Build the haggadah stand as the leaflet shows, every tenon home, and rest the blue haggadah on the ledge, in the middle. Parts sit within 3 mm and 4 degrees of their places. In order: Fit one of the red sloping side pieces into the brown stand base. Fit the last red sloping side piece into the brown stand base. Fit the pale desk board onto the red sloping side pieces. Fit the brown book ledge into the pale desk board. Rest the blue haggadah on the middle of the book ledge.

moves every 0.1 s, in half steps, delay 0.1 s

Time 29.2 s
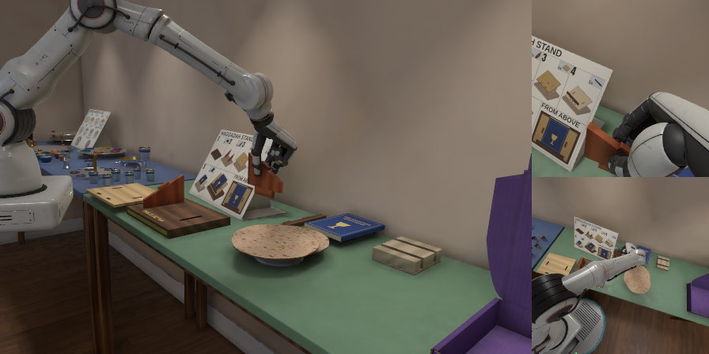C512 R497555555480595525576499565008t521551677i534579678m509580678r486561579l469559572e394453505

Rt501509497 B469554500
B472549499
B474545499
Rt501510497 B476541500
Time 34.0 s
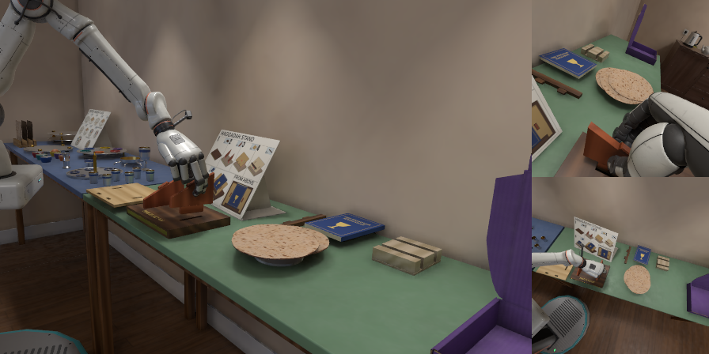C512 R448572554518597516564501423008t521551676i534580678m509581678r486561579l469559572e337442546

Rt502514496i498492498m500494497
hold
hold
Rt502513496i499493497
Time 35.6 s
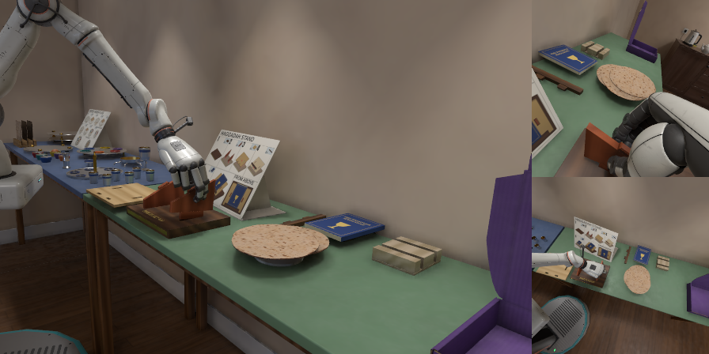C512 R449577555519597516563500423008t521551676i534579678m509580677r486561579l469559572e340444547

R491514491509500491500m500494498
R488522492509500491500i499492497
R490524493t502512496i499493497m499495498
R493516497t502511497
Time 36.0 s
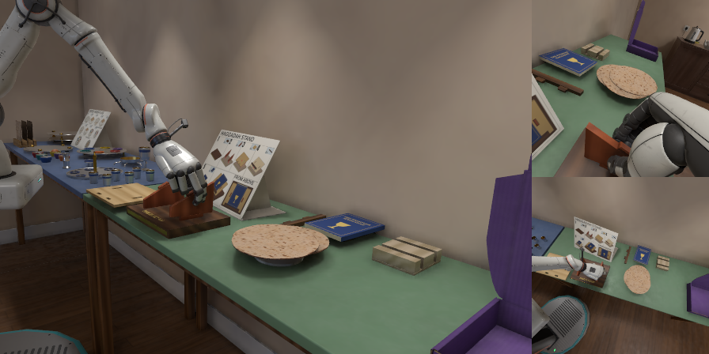C512 R448580554524595520564500423007t521551676i533579678m509580678r486561579l469559572e340444546

R496504498501500498500i499494498
hold
Rt502513496
Rt501509497i499495498m500496498
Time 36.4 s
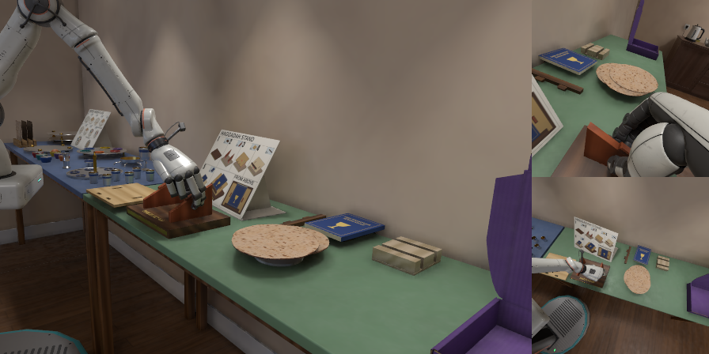C512 R447582554525594521564500423008t521551677i534579678m509580678r486561579l469559572e341444546

Rt500503499i500498499m500499499
R500496500t500499500i500501500m500501500
Rt500499500i500502500m500501500
Rt500498500i500502500m500502500
R498498499t500498500i500502500m500503500
R498496499t500495500i500507500m500506500r500499502l500499502
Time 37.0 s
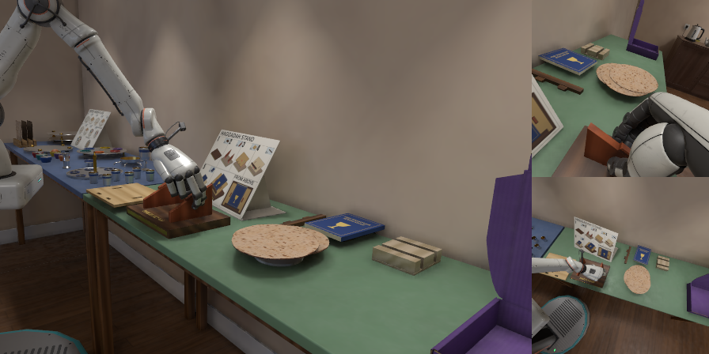C512 R448582554525594521564500423012t521549677i534581678m509582678r486561579l469559572e341444546

R498488499t501490500i500512500m500511500
R498476499t501490500i500512500m500510500r500497508l501497507
R496452500m500507500r500498506l501498504
R492434503497496501500r500496506l501498508
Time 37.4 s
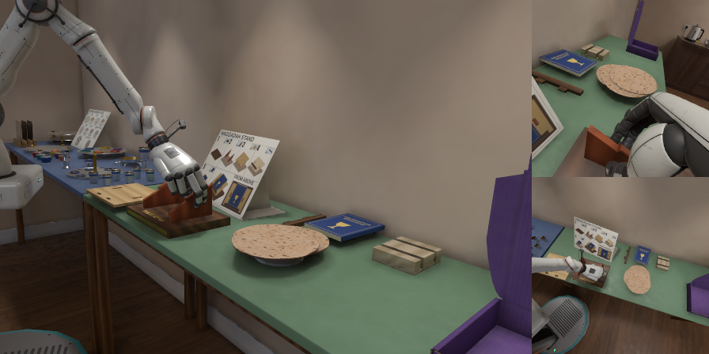C512 R448580554525594521564500423027t521542677i534590678m509590678r486560581l468558574e339443546

R480430515497484501500r500498505
R465436532496472498500l501499506
R446448550493458497500r500500503l501500503
R430460564490444498500r500501502
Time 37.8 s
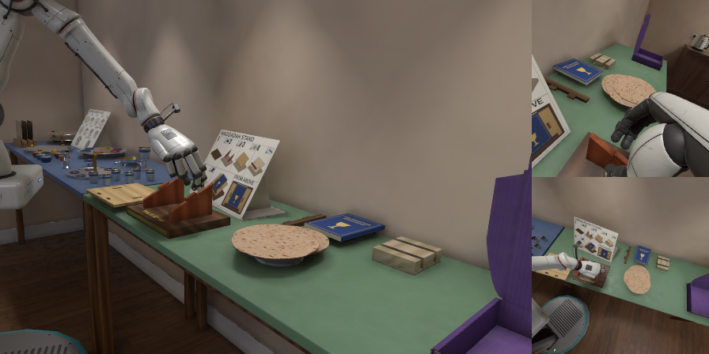C512 R443565558524595522572498430037t522537677i534595678m509595678r486556590l469555583e327437543

R418472574490436498500r500501502
R415480577492434498500r500501502
R415486577492434498500
R417492578491432500500
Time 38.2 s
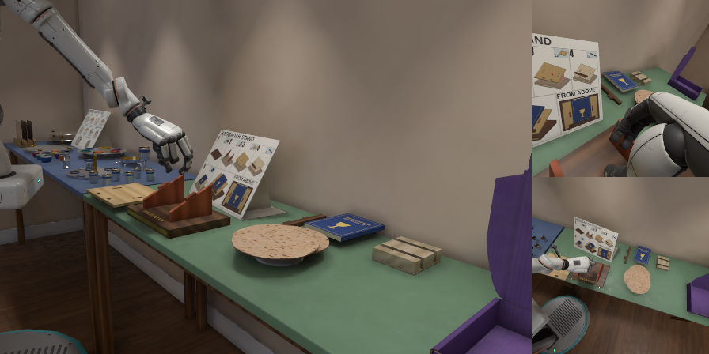C512 R427558573516596522595491469037t522537677i534595678m509595678r486557593l470556585e310432540

R419498579490434502500
R420500575490436502500
R426500569490438502500
R432500565489442504500
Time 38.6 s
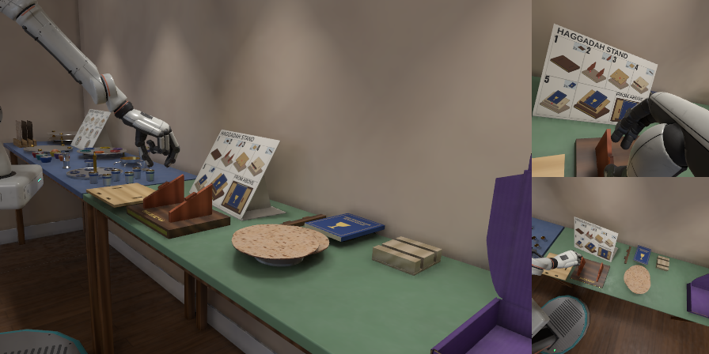C512 R411557589509598519599489512037t522537677i534595678m509595678r486557594l470556585e301431537

R434498566489442504500
R426496571486436502500
R423496574484432501500
R420498575481432502500
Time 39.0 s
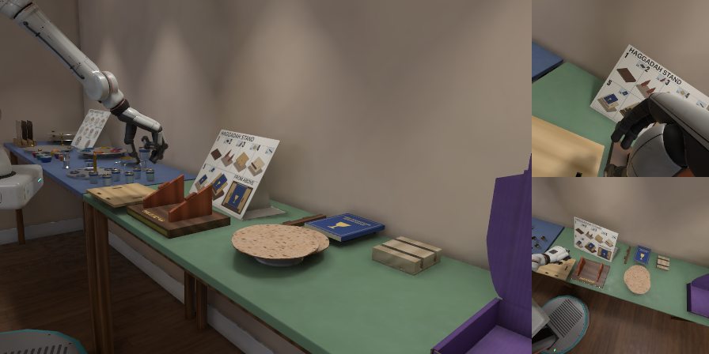C512 R394557605501600508579494561037t522537677i534595678m509595678r486557594l470556585e299431537

R423498574481432502500
R425500571482432500500
R428506568480432500500
R432516565478434501500
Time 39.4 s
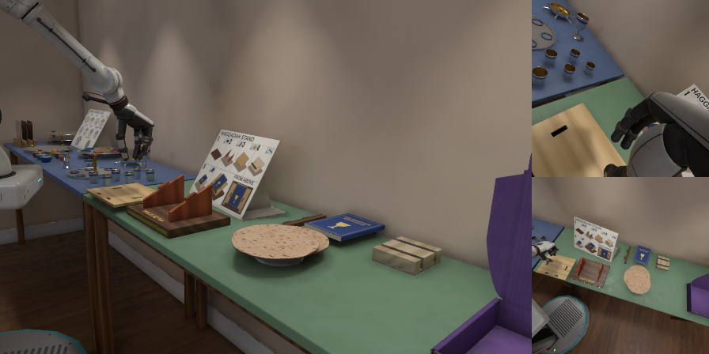C512 R379557619502600494544505589037t522537677i534595678m509595678r486557594l470556585e302431540

R435528562475436501500
R438542557472438502500
R439550553471440502500
R439554555470438499500
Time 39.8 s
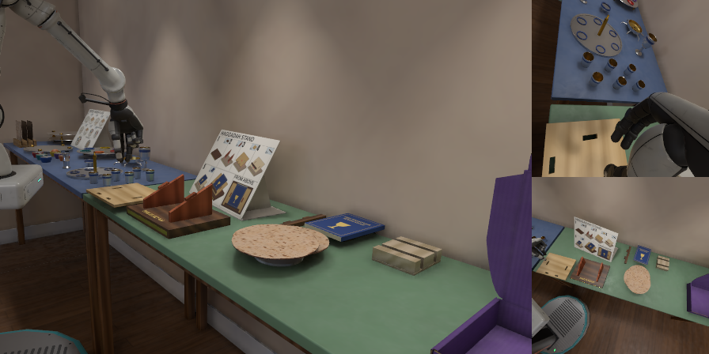C512 R363563634512596475492526596037t522537677i534595678m509595678r486557594l470556585e310434553

R442552552470442497500
R445550547472446493500
R456540537478456494500
R468528525486468496500
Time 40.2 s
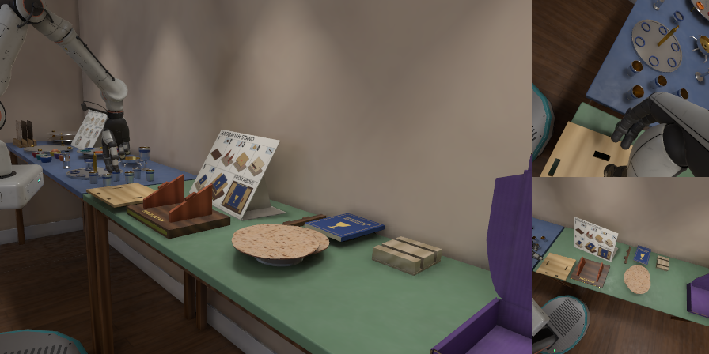C512 R351574646530587461454549574037t522537677i534595678m509595678r486557594l470556585e314442573

R482516514492482498500
hold
R498500499
hold
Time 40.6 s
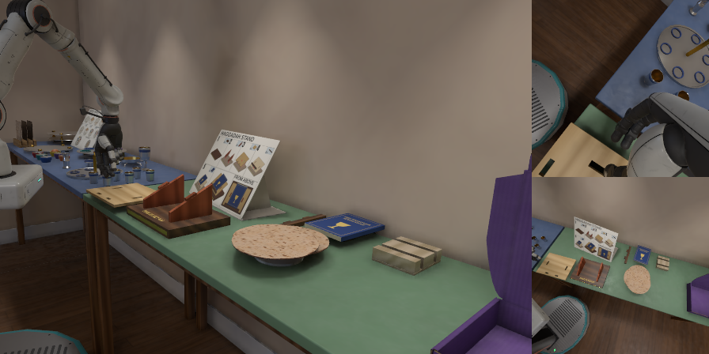C512 R347579650538583459444556561037t522537677i534595678m509595678r486557594l470556585e313446581

hold
hold
hold
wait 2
R502516496
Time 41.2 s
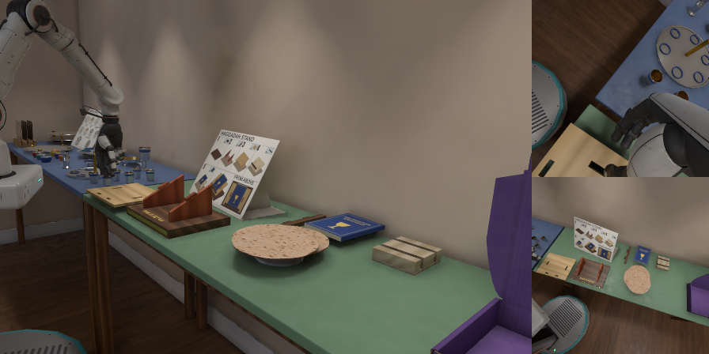C512 R347579650538583460444555562037t522537677i534595678m509595678r486557594l470556585e313446581

R503534495
R503552493
R506558492
R508550488
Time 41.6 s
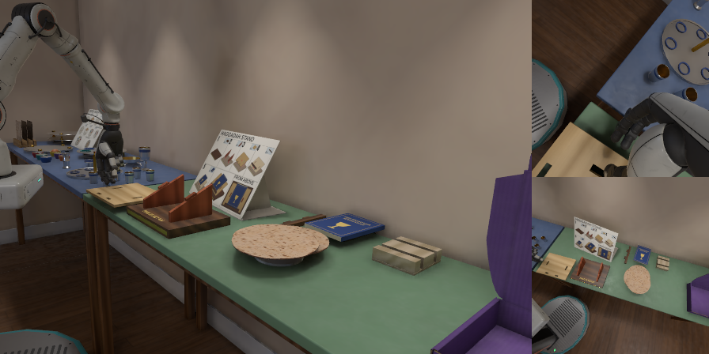C512 R347588649538583459444555562037t522537677i534595678m509595678r486557594l470556585e315448584

R511536485
R515518483503498499500
R516506481
R514500480499500497500
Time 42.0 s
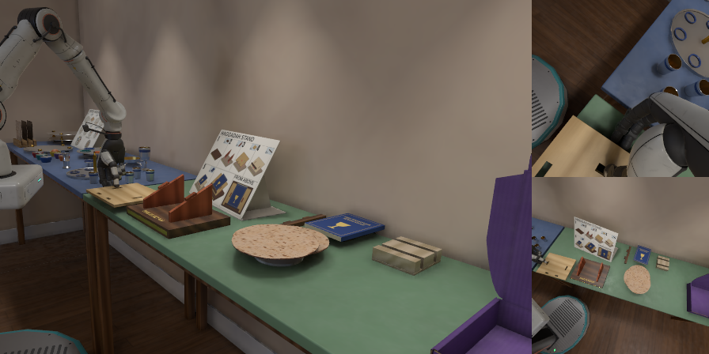C512 R350594646538583460444555562036t522537677i534595678m509594677r486557594l470556585e318451587

R510498483495500496500
R504494491489500490500m500501501
R501490498481500484500
R496488503476500480500i499499500m500501501
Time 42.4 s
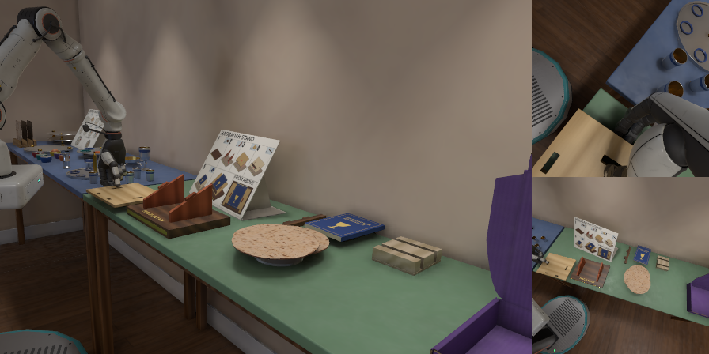C512 R352594644542579456447561559038t522537677i534597678m509595678r486557594l470556585e318451586

R496486505475500477500i499498500
R496482505474498475500
R496482503474498475500i500497500
R499482497479500479500m500500499
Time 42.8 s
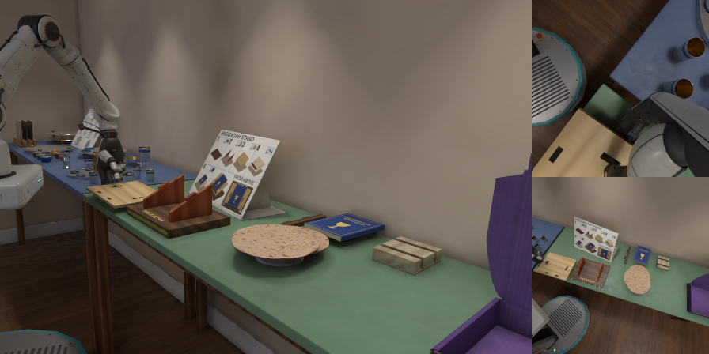C512 R352590644554562442459579546038t522537677i533596678m509596679r486557594l470556585e313455593

R503484493485500484500
R509486486i500498499m500499499
R511490485
hold
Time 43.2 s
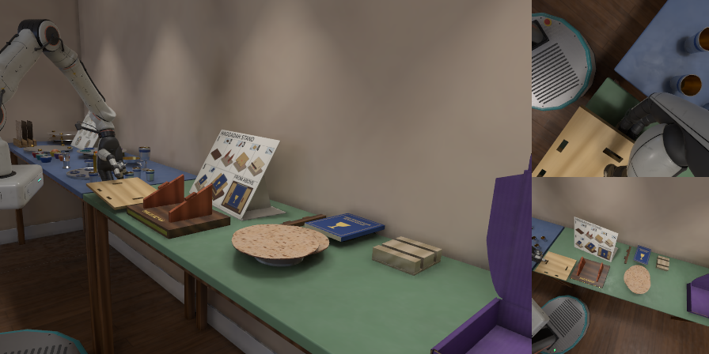C512 R353587642559551437466586538037t522537677i534595678m509596678r486557594l470556585e311458597

R502496496
hold
Ri500499500
Rt500503500i499500500m500498500
Rt500505500i500501500m500495500
Rm500501500
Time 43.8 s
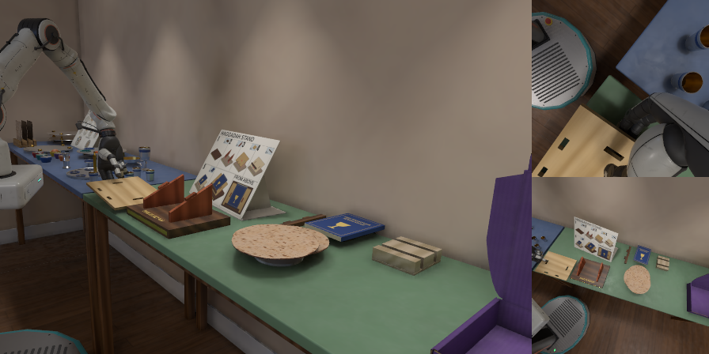C512 R354586641559551437466586538036t522538677i534595678m509595678r486557594l470556585e311457596

Rt500505500m500501500
Rt500504500
Rt500504500
Rt499504500
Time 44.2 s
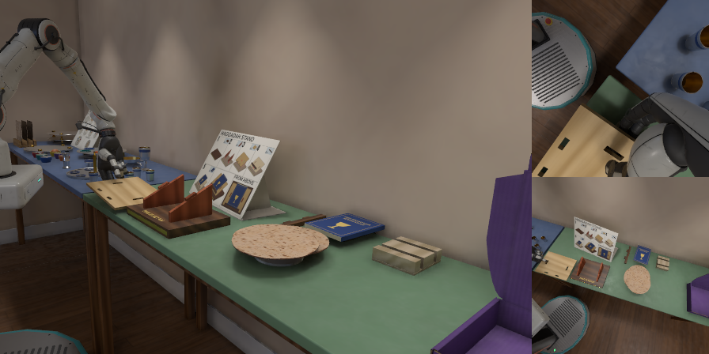C512 R354586641559551437466586538031t522544677i534596678m509596678r486557594l470556585e311458596

Rt499504500
Rt500504500
Rt500504500
Rt500504500
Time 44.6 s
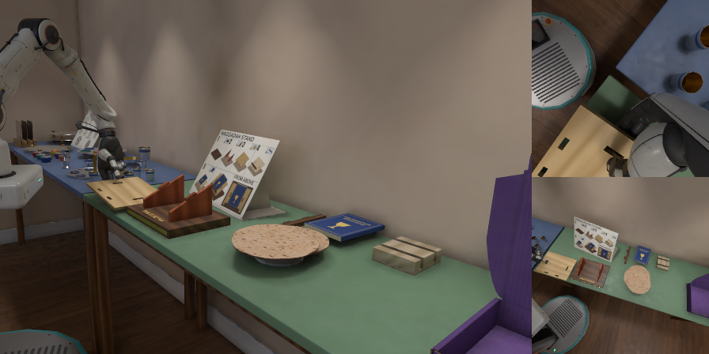C512 R354586641559551437466586538026t521549677i534596678m509596678r486557594l470556585e311458596

Rt500503500
Rt500503500
Rt500503500
Rt500503500
Rt500503500
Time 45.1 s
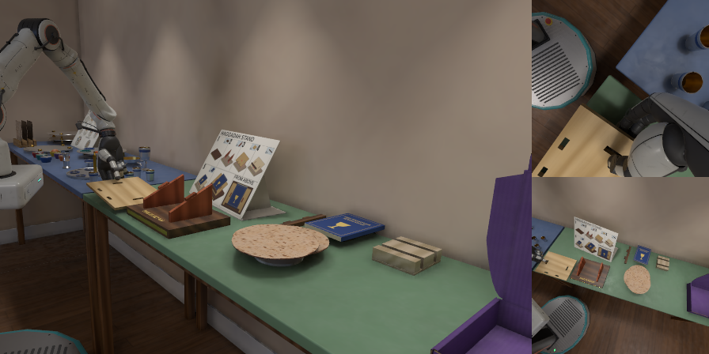C512 R354586641559551437466586538022t522553677i534596678m509596678r486557594l470556585e311458596

Rt500503500
Rt500503500
Rt500503500
Rt500502499i500498500m500497499
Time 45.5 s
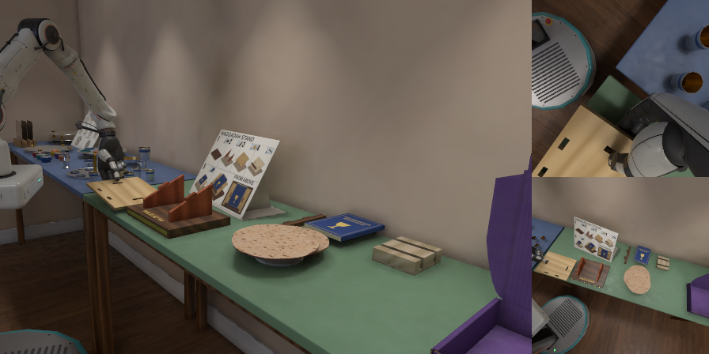C512 R354586641559551437466586538018t522557677i534596678m509596678r486557594l470556585e311458596

Rt501513494i499492498m500492497r500501497l500500497
Rt503525488i498486496m499486494r500500496l501500496
Rt504530485i498483495m499483493r500500496
Rt503526487r500500496l501501496
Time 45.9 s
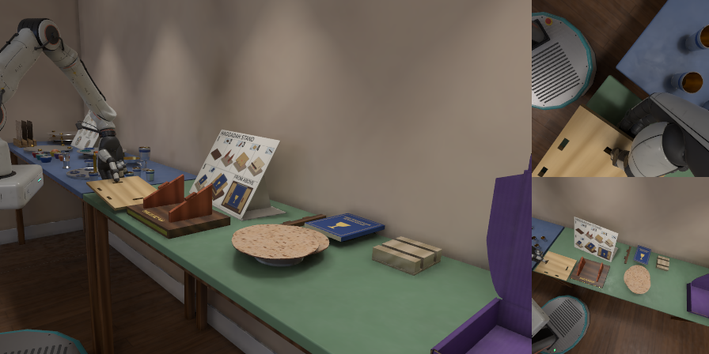C512 R354586641559551437466586538006t522566673i533592677m509592676r486557590l470556581e311458596

R498498499498500499500r500500496
R499492497497500496500r500500496l501501497
R501484498494500495500r499501496l500501497
R502470496487500490500r499501496l500501497
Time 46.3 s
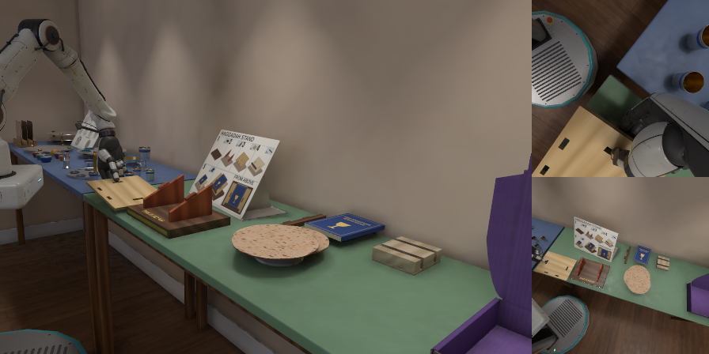C512 R354585641559549436468587536005t522566673i533591677m508592676r486557586l470557578e311458597

R503462495482500483500
R503456495479500479500t503526487r500501496l500501497
R503448495477500478500
R503440493478500481500
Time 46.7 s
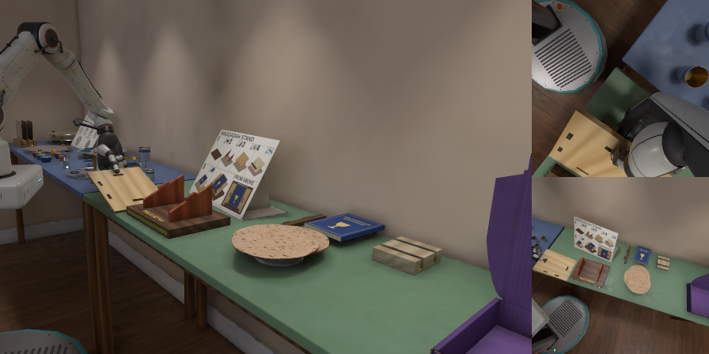C512 R355576640564533431478595524004t522565674i533590677m508590676r486558582l469558574e309460599

R502436490482500483500t504528486m500487496r500502499l500501499
R505426485489498486500
R508416473497494488500t503531485m500490497r499502499
R512406455503492484500
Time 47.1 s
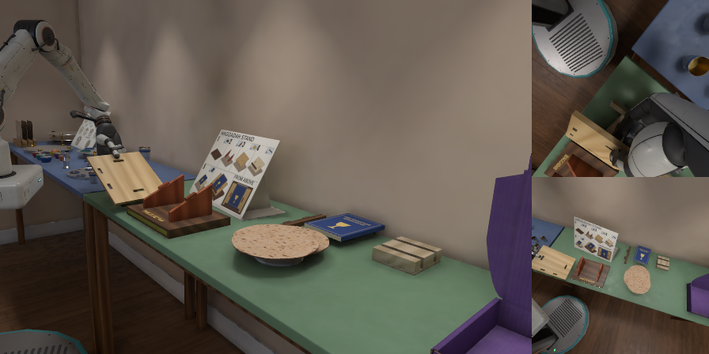C512 R357561637568520429488598515006t522563675i533590676m509589675r486560580l469559573e306458598

R514404442508490484500
R519406436510488483500
R526414431511490481500
R539436426509494480500
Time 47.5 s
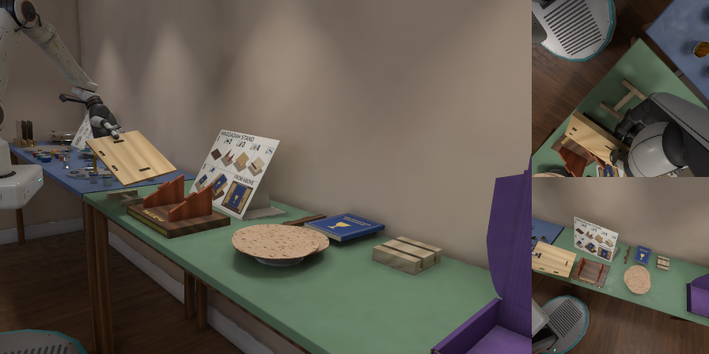C512 R361541625575517437497597523006t522563675i533589676m509589675r485560580l469560572e303443579

R553460421506498483500
R563482417501504485500
R574500413498508486500
R579516418494510488500
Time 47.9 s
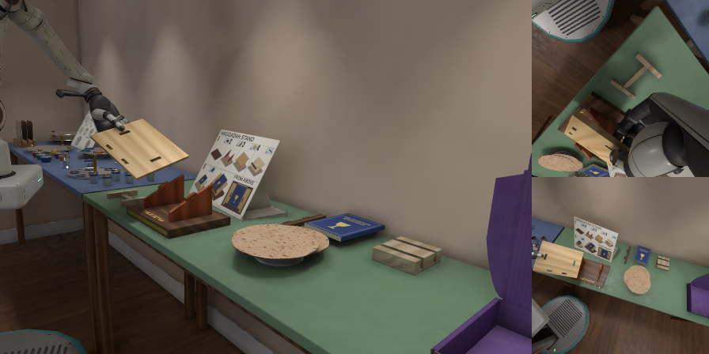C512 R371533610577513438507596528006t522563675i533589676m509589675r485560580l469560572e302435561

R580526425494510490500
R584540435491508491500
R583552446490508493500
R578560457491506496500
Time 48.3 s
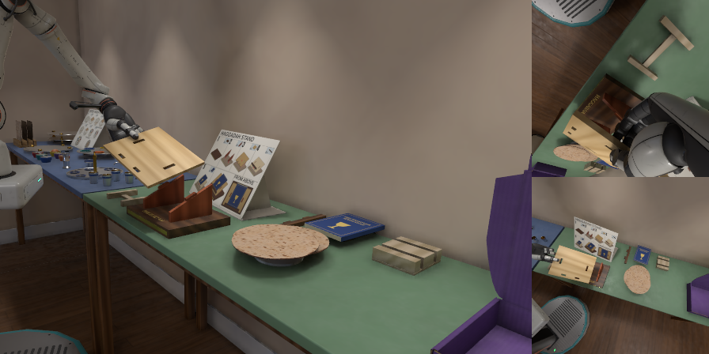C512 R391540592572504431516596522006t522563675i533589676m509589675r485560580l469560572e308436562

R573558463493504497500
R555544473495502497500t503532484i498488497m499490497
R533528482
R513512491
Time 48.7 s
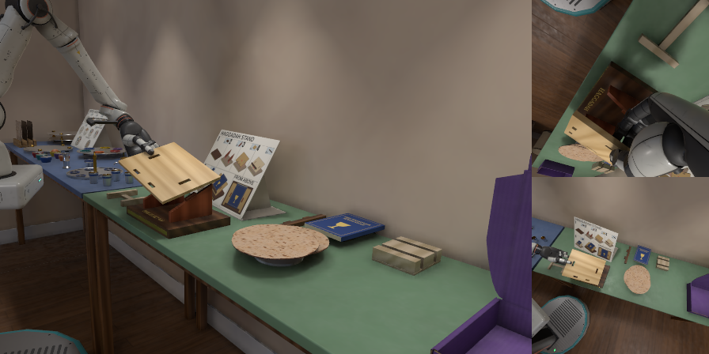C512 R405551585569500427518597517006t522563675i533590676m509589675r485560580l469560572e319442571

hold
hold
hold
R504502497497500496500
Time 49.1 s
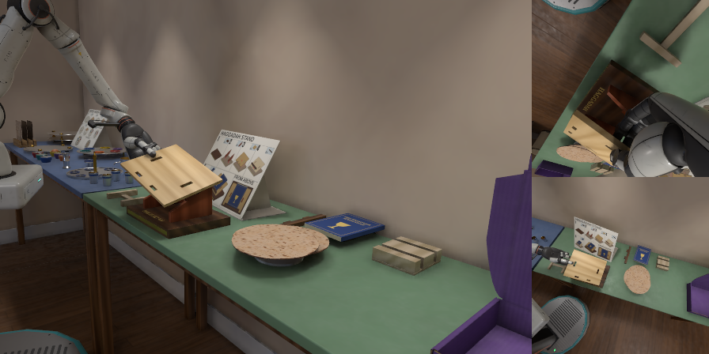C512 R406552585569500428518597517006t522563675i533590677m509590676r485560580l469560572e320442571

R506506496
R507512499497500496500
R506516501497500496500
R504516500
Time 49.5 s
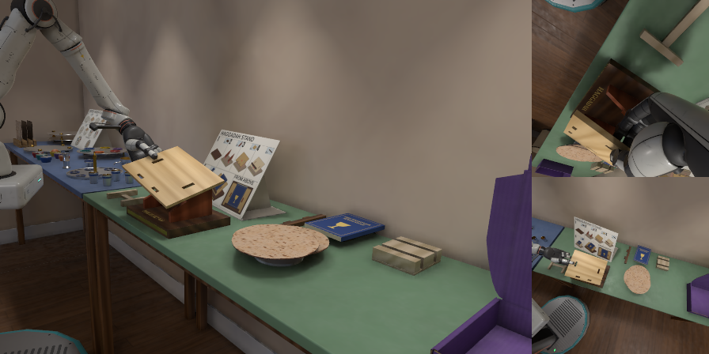C512 R408554585569498428519597516006t522563675i533590677m509590676r485560580l469560572e321444573

R503514499500500496500
R499512497504498491500
R495512496507498490500
R494510495507502490500
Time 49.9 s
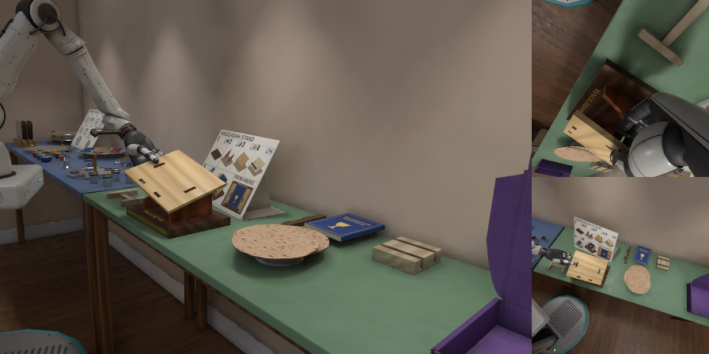C512 R408558585569497428523596518006t522563675i533590677m509590676r485560580l469560572e323446575

R497506496506502492500
R495506496506502492500
R496508494507502490500
R496508494507500490500
